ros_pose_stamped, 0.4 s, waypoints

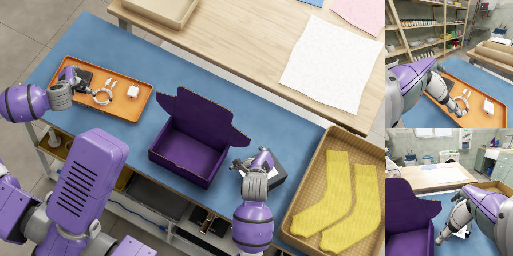R 590 -318 1003, 24 52 -82, 91 -42 0, 72, tips 15 -12 123, 15 105 124, 6 43 74, -10 41 66. L 594 302 935, 51 -27 -81, -49 -87 -1, 72, tips 15 12 123, 15 -105 124, 6 -44 74, -10 -41 66. Base. Camera -156 -406 2560, 43 16 -89, 48 -87 7
right_pose: {position: {x: 0.5897, y: -0.3181, z: 1.0035}, orientation: {x: -0.803, y: -0.514, z: -0.253, w: 0.162}}
right_gripper: {position: 0.0717}
right_thumb: {thumb_x: 0.0151, thumb_y: -0.0123, thumb_z: 0.1230}
right_index: {index_x: 0.0150, index_y: 0.1054, index_z: 0.1236}
right_middle: {middle_x: 0.0060, middle_y: 0.0435, middle_z: 0.0745}
right_ring: {ring_x: -0.0101, ring_y: 0.0406, ring_z: 0.0665}
left_pose: {position: {x: 0.5937, y: 0.3023, z: 0.9350}, orientation: {x: 0.921, y: -0.243, z: 0.297, w: 0.071}}
left_gripper: {position: 0.0718}
left_thumb: {thumb_x: 0.0151, thumb_y: 0.0123, thumb_z: 0.1230}
left_index: {index_x: 0.0150, index_y: -0.1055, index_z: 0.1236}
left_middle: {middle_x: 0.0062, middle_y: -0.0436, middle_z: 0.0741}
left_ring: {ring_x: -0.0100, ring_y: -0.0405, ring_z: 0.0660}
base: {forward: 0.0000, left: 0.0000, turn_left: 0.000}

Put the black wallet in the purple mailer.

right_pose: {position: {x: 0.5898, y: -0.3185, z: 1.0032}, orientation: {x: -0.804, y: -0.514, z: -0.252, w: 0.162}}
right_thumb: {thumb_x: 0.0149, thumb_y: -0.0120, thumb_z: 0.1231}
right_index: {index_x: 0.0149, index_y: 0.1057, index_z: 0.1242}
right_middle: {middle_x: 0.0060, middle_y: 0.0435, middle_z: 0.0744}
right_ring: {ring_x: -0.0096, ring_y: 0.0400, ring_z: 0.0671}
left_pose: {position: {x: 0.6178, y: 0.3711, z: 0.8898}, orientation: {x: 0.860, y: -0.442, z: 0.231, w: 0.107}}
left_gripper: {position: 0.0719}
left_thumb: {thumb_x: 0.0150, thumb_y: 0.0120, thumb_z: 0.1231}
left_index: {index_x: 0.0154, index_y: -0.1057, index_z: 0.1242}
left_middle: {middle_x: 0.0062, middle_y: -0.0438, middle_z: 0.0743}
left_ring: {ring_x: -0.0100, ring_y: -0.0401, ring_z: 0.0664}
base: {forward: 0.0000, left: -0.0002, turn_left: 0.000}
